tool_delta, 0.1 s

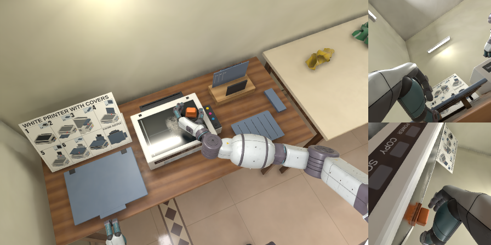R 17 1085 629, 15 28 95, -98 -7 18, 73, tips 21 11 153, 30 105 154, 6 105 154. L -328 1177 138, -37 27 89, 10 96 -24, 16, tips 21 -9 153, 29 -44 130, 7 -47 128. Base. Camera 1251, -1 89 46, 100 1 0

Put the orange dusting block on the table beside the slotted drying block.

R484502495506509512501t500500500i500500500m500500500 L500501500500500500501t500500500i500500500m500500500 B500500500
